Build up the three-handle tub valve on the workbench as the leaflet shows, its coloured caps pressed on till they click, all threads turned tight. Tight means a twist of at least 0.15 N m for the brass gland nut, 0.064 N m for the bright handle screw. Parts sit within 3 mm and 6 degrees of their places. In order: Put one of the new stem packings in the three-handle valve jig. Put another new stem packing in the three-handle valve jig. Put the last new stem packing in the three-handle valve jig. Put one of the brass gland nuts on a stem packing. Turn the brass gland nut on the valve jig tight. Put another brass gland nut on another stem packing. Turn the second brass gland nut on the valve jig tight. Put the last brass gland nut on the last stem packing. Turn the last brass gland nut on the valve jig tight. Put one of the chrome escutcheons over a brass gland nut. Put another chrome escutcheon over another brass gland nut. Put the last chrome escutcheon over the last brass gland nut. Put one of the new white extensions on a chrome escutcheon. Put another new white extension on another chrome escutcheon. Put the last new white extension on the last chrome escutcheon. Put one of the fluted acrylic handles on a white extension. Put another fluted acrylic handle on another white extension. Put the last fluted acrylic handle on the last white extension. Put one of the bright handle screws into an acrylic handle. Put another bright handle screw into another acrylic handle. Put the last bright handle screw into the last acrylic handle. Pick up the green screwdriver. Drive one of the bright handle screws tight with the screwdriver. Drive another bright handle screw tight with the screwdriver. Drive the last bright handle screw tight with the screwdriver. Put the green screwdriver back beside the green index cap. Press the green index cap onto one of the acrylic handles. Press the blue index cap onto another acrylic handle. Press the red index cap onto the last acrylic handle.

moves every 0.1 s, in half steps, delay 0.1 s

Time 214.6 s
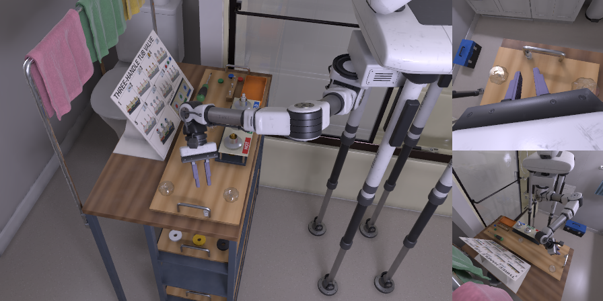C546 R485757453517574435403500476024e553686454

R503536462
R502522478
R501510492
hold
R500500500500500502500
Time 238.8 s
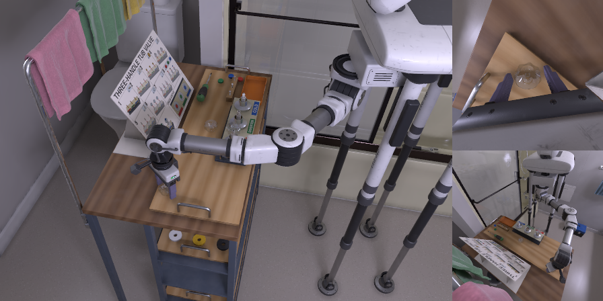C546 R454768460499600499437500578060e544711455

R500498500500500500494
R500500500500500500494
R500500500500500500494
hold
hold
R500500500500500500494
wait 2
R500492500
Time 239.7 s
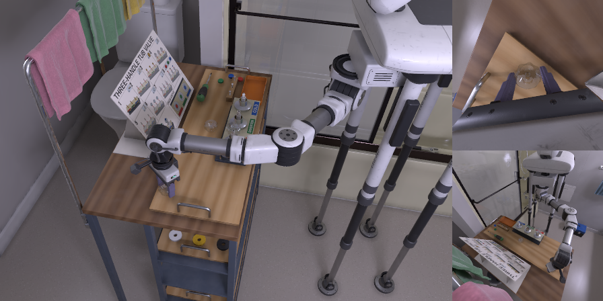C546 R454768460499600499437500578050e544711455

R500486500500506500500
R500486500500542500500
R500496500500584500500
R500500500500608500500
R500500500500612500500
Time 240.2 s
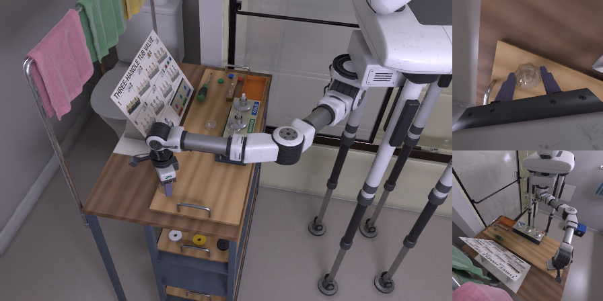C546 R454766460499600499470501595050e544710455

R500498500500612500500
R500500500500612498500
R500500500500612498500
R500500500502612500500
R500500500502612500500
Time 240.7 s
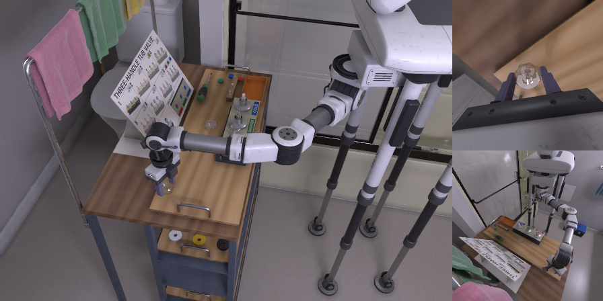C546 R454766460500600499563501578050e544710456

R502498500500606500500
R505490507500570500500
R512482512500530500500
R520474522500516500500
R530468534500522500500
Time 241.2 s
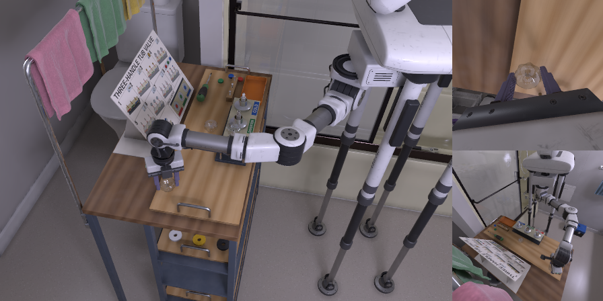C546 R455764461499600499596501528050e545710455

R542458550500532500500e526488480
R554450561500536498500e532482479
R559444568500538498500e532478481
R560444570502538498500e532474483
R558444570502538498500
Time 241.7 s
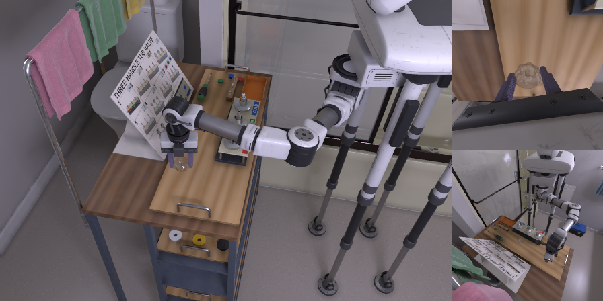C546 R468753476500600499600500499050e552705450

R561444568500540498500
R561444568500540498500
R560444570502538498500e520450500
R558446570502538498500e520446502
R557448567500538500500e513456504
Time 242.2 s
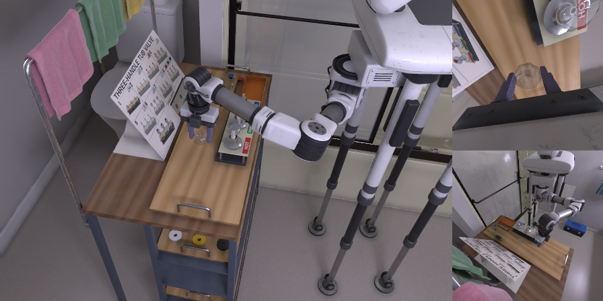C546 R483739493500600500594500465050e558697447

R559458568500538500500
R560470570500536498500
R564484575502536498500
R565494577502536498500
R565502577502536500500
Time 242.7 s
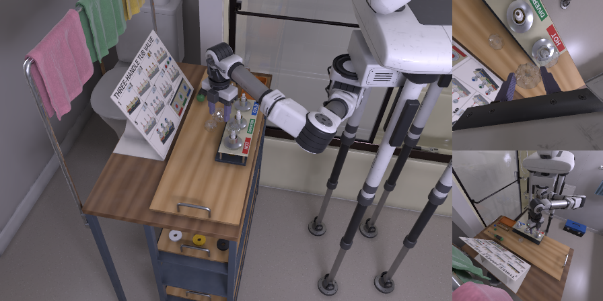C546 R498731511500600499578500437050e560690448

R564506575500536500500
R555514565500534500500
R547520553500530498500
R530524536502518498500
R517522519
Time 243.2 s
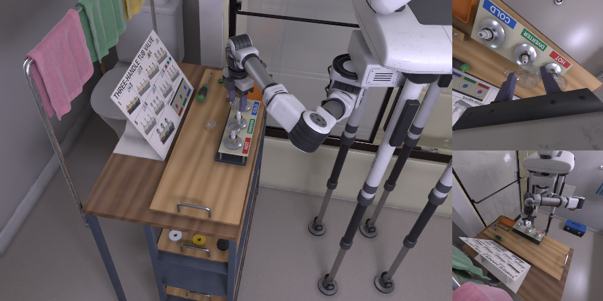C546 R513734527500600499556499417050e556691450

R505514507
R502506502500500500500
hold
hold
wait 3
R500508500
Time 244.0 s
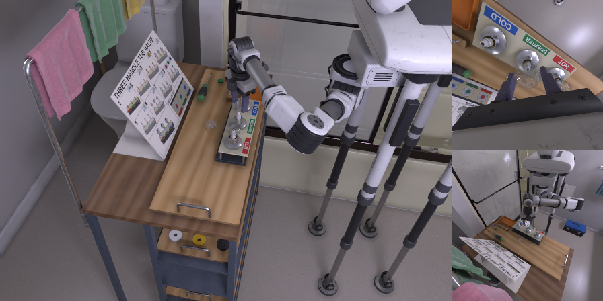C546 R514737529501600500555500417050e555693450

R500516500
R500520500
R500520500
R500520500
R500518500
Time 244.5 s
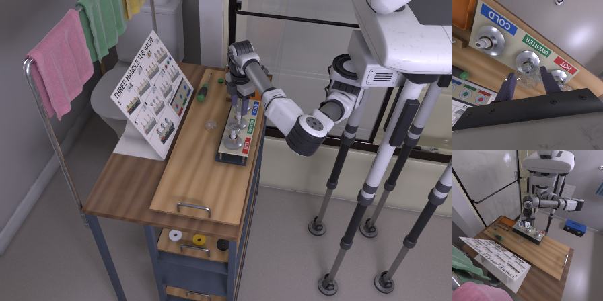C546 R514741529501600500555500417050e555695450

R500512500
hold
hold
R500502500500500500514
hold
hold
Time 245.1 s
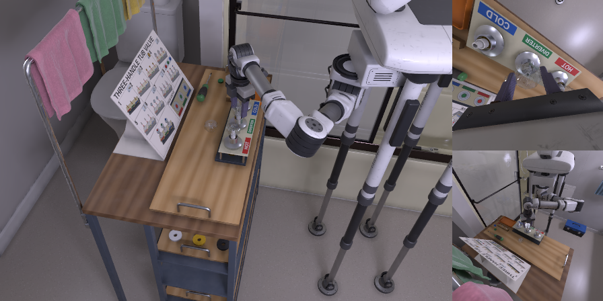C546 R514743529500600500555500417050e555696450

hold
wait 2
R500492500
R500476500
R500464500
R500462500
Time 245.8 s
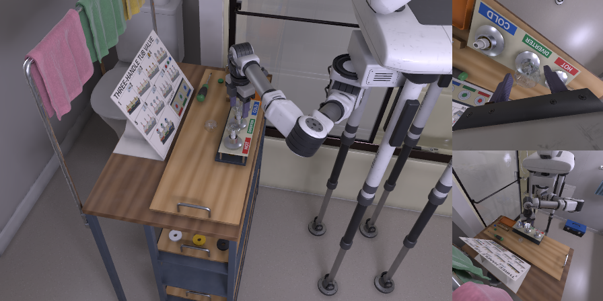C546 R514741529500600500555500417064e555695450

R500470500500480500500
R500484500500446500500
R500496500500418500500
R500500500500408500500e521450508
R500500500500408500500e517460507
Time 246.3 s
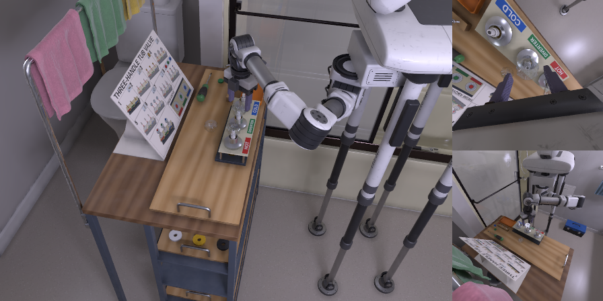C546 R514735529500600500579500438064e557688451

R500500500500408500500e506486503
R500500500500406500500
R500500500500406500500e500502500
R496498501500424500500e494506501
R487494504500458500500
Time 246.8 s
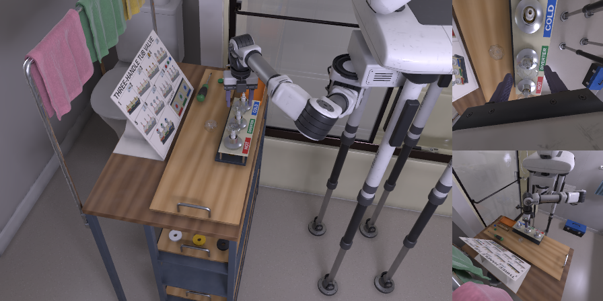C546 R514735529500600499599500515064e560682452

R468492508500478500500
R445494514500478500500
R429508520500472500500
R428528517500470500500e446526529
R436554515500468500500e445550520
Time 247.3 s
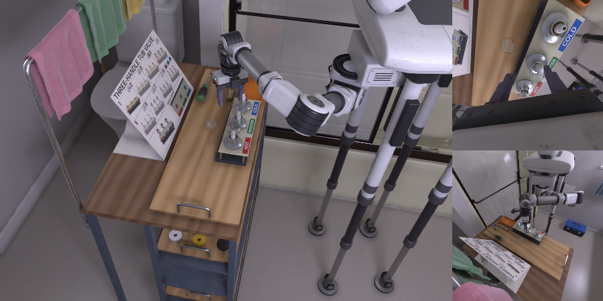C546 R504734531501600500590500544064e553681457

R445580514500464500500e452552516
R455588514500464502500e463540516
R463582512500466502500e471532513
R474566507500476502500
R485548503500488502500
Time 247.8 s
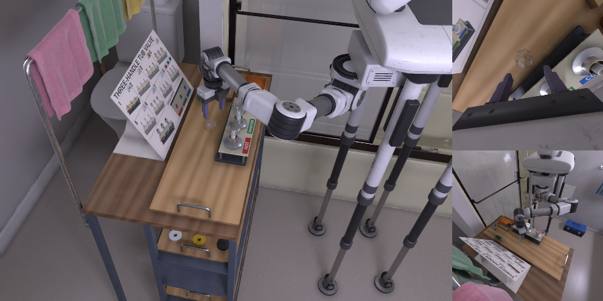C546 R491752535501600500573500569064e542692461

R493530503
R498514502
hold
hold
hold
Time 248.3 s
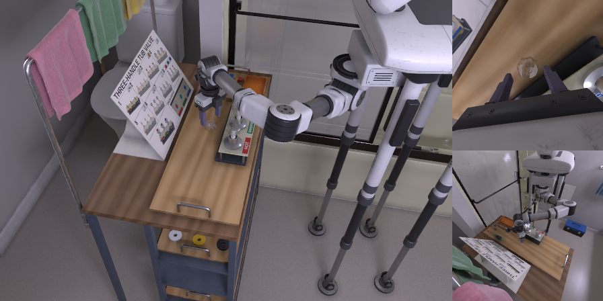C546 R488759535500600499569501573064e540695462

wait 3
R502508500
R502516500500502500500
R502532500500504498500
R500540500
R500538500
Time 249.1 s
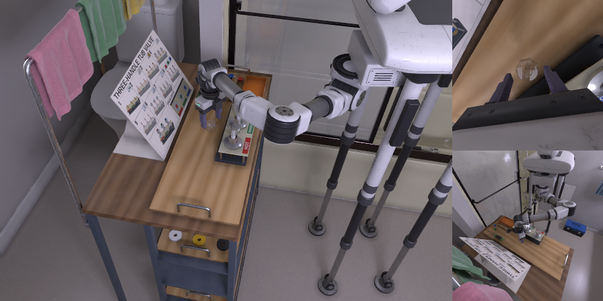C546 R489764535500600500570500571064e539696462

R500524500
R500514500
R500508500
hold
hold
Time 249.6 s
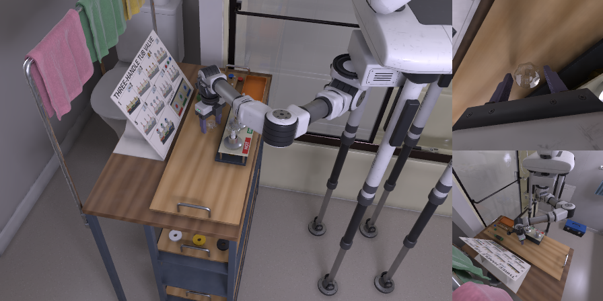C546 R489769535501600500570500571064e538699462

R500500500500500500494
hold
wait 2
R500500500500500500494
hold
R500500500500500500494
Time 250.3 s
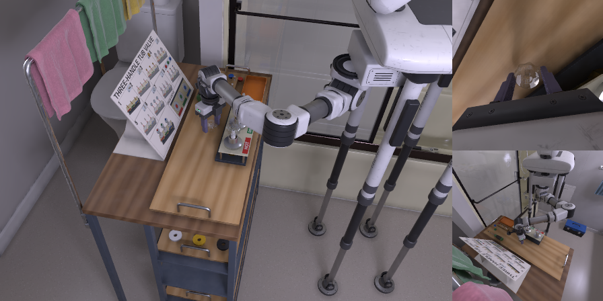C546 R489769535501600500570500571052e538699462

hold
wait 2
R500488500500500500494
R500476500
R500456500
R500444500
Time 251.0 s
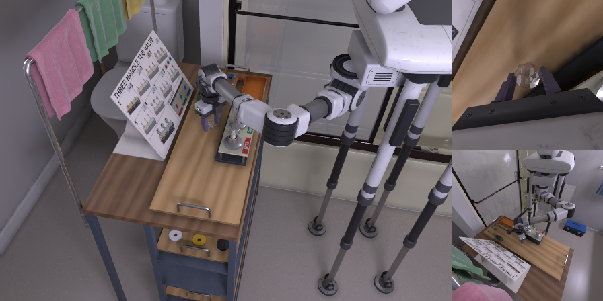C546 R489767535500600500570500571050e539698462

R500448500
R500464500500506500500
R500482500500540500500
R500494498500578500500
R500500500500600500500
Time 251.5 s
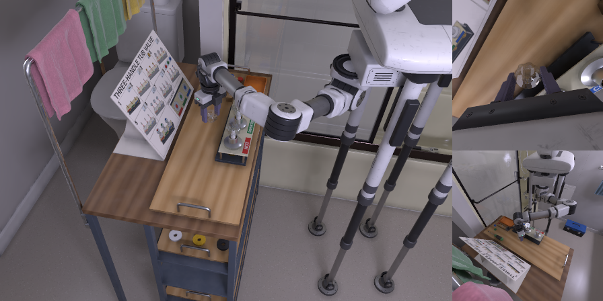C546 R489756536500600500577500564050e540694462

R500500500502604500500
R500500500500604500500
R500498500500596500500
R506488503500564500500
R511476506500530500500
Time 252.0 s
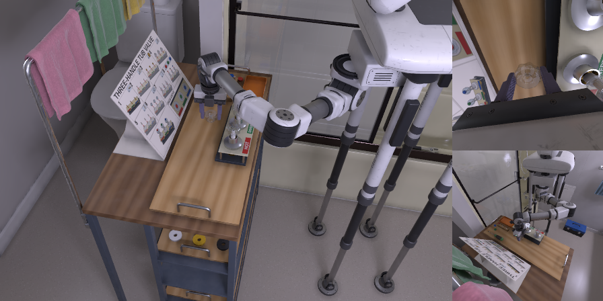C546 R489756535500600500598500482050e539699461

R518462511500518500500
R527452517500526500500
R537440521500536500500
R546432527500540500500
R551434530500542500500
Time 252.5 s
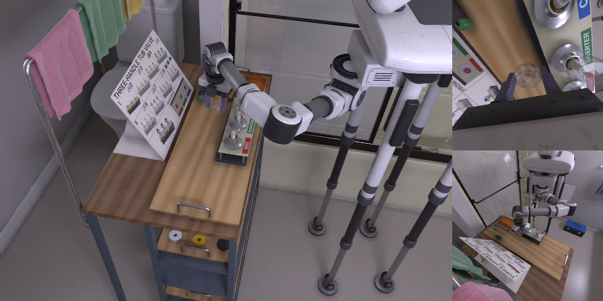C546 R494746539500600500590500456050e540695462

R557444535500542498500
R566464539500540498500
R573482544500540498500
R568496541500538500500
R553502532500534500500
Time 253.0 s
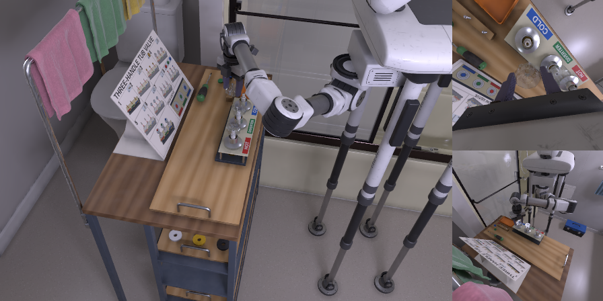C546 R510734548500600500568500427050e539690464

R536512523500520498500
R524518515
R513514508
R504506503500500500500
R500500500
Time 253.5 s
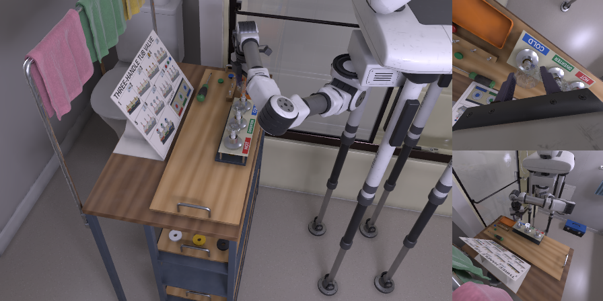C546 R519737553501600500556499417050e537691467

hold
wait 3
R500508500
R500514500
R500520502
R500520502
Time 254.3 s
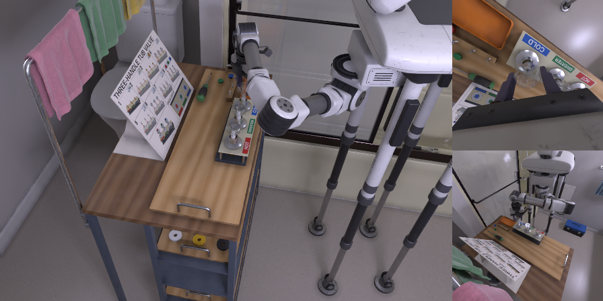C546 R519739553501600499556499417050e537692466

R500522500
R500518500
R500510500
R500504500
hold
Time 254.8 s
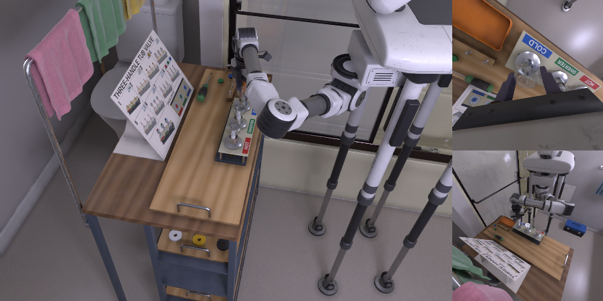C546 R519743554501600500556499417050e536694466

hold
R500502500500500500514
hold
hold
hold
hold
